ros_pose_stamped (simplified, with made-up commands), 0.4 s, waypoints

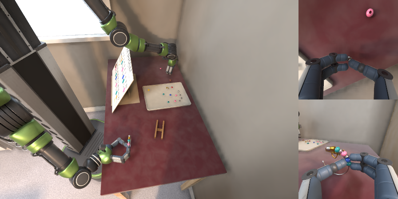R 465 -96 64, 80 60 0, 59 -79 17, 5, tips 0 -12 129, 12 11 130, -12 11 130. L 497 574 23, 0 -3 -100, 17 98 -3, 0, tips 0 9 129, 12 -9 131, -12 -6 130. Base. Camera 625 -303 732, -20 61 -77, 94 35 2
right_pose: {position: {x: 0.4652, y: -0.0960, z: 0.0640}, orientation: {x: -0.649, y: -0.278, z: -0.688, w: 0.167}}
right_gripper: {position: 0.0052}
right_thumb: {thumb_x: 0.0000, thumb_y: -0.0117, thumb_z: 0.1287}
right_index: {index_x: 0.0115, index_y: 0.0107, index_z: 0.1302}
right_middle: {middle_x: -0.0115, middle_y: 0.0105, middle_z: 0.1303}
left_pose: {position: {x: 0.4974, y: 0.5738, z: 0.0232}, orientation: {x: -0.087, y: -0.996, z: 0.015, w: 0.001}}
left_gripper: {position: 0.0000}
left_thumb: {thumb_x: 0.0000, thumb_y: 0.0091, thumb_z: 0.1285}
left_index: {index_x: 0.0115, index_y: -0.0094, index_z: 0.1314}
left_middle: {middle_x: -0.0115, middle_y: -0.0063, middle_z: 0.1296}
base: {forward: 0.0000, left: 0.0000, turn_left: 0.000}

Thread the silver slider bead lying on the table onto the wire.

right_pose: {position: {x: 0.4654, y: -0.0960, z: 0.0639}, orientation: {x: -0.649, y: -0.278, z: -0.688, w: 0.168}}
right_gripper: {position: 0.0000}
right_thumb: {thumb_x: 0.0000, thumb_y: -0.0077, thumb_z: 0.1271}
right_index: {index_x: 0.0115, index_y: 0.0065, index_z: 0.1278}
right_middle: {middle_x: -0.0115, middle_y: 0.0074, middle_z: 0.1290}
left_pose: {position: {x: 0.4973, y: 0.5739, z: 0.0269}, orientation: {x: -0.087, y: -0.996, z: 0.015, w: 0.001}}
left_thumb: {thumb_x: 0.0000, thumb_y: 0.0070, thumb_z: 0.1276}
left_index: {index_x: 0.0115, index_y: -0.0066, index_z: 0.1295}
left_middle: {middle_x: -0.0115, middle_y: -0.0063, middle_z: 0.1295}
base: {forward: 0.0000, left: 0.0001, turn_left: 0.000}
